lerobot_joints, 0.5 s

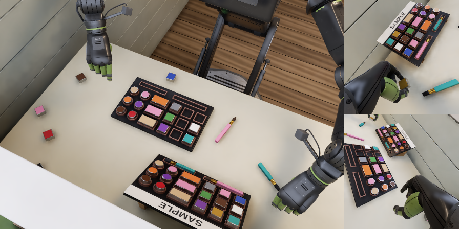R joints 82 69 -83 108 84 -53 4, 493 -270 123, 0 0 -100, 82 57 0, 26, tips 15 18 124, 15 75 125, 6 44 74, -10 40 66, -22 39 59. L joints 58 45 -40 59 75 -65 -28, 626 378 58, 0 -2 -100, -89 46 -1, 14, tips 15 -26 124, 15 -66 125, 6 -44 70, -10 -40 62, -21 -39 56. Torso joints 377. Base. Camera 1008 226 965, -47 -24 -85, -45 89 0
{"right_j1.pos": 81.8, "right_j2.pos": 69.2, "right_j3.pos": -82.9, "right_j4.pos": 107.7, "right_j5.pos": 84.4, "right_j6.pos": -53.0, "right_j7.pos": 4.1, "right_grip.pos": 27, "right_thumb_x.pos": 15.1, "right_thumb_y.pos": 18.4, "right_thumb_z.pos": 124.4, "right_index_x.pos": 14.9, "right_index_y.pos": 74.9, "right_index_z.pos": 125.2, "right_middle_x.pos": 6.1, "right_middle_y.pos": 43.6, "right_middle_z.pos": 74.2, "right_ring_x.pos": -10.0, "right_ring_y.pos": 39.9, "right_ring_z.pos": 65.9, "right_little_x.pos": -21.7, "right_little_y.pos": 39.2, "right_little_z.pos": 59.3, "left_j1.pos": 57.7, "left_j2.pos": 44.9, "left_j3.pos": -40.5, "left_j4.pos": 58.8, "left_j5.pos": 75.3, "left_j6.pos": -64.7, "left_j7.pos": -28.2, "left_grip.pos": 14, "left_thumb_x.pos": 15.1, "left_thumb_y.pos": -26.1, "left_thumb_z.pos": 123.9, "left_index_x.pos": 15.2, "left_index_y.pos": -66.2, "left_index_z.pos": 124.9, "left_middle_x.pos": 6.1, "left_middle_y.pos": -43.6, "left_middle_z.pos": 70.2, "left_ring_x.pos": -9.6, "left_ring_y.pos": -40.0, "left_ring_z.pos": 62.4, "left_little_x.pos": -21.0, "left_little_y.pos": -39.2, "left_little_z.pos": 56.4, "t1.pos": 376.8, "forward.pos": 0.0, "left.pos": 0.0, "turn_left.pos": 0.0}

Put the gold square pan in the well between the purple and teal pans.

{"right_j1.pos": 81.8, "right_j2.pos": 69.1, "right_j3.pos": -82.9, "right_j4.pos": 107.7, "right_j5.pos": 84.4, "right_j6.pos": -53.0, "right_j7.pos": 4.1, "right_grip.pos": 27, "right_thumb_x.pos": 15.2, "right_thumb_y.pos": 17.9, "right_thumb_z.pos": 124.4, "right_index_x.pos": 14.8, "right_index_y.pos": 74.9, "right_index_z.pos": 125.1, "right_middle_x.pos": 6.0, "right_middle_y.pos": 43.6, "right_middle_z.pos": 74.3, "right_ring_x.pos": -10.0, "right_ring_y.pos": 40.0, "right_ring_z.pos": 66.1, "right_little_x.pos": -21.5, "right_little_y.pos": 39.2, "right_little_z.pos": 59.4, "left_j1.pos": 54.9, "left_j2.pos": 45.2, "left_j3.pos": -42.5, "left_j4.pos": 83.8, "left_j5.pos": 61.6, "left_j6.pos": -66.5, "left_j7.pos": 6.0, "left_grip.pos": 0, "left_thumb_x.pos": 15.6, "left_thumb_y.pos": -37.0, "left_thumb_z.pos": 121.4, "left_index_x.pos": 16.4, "left_index_y.pos": -56.3, "left_index_z.pos": 122.4, "left_middle_x.pos": 6.1, "left_middle_y.pos": -43.7, "left_middle_z.pos": 64.7, "left_ring_x.pos": -9.5, "left_ring_y.pos": -40.0, "left_ring_z.pos": 58.5, "left_little_x.pos": -20.8, "left_little_y.pos": -40.2, "left_little_z.pos": 52.5, "t1.pos": 376.8, "forward.pos": 0.1, "left.pos": 0.1, "turn_left.pos": 0.0}
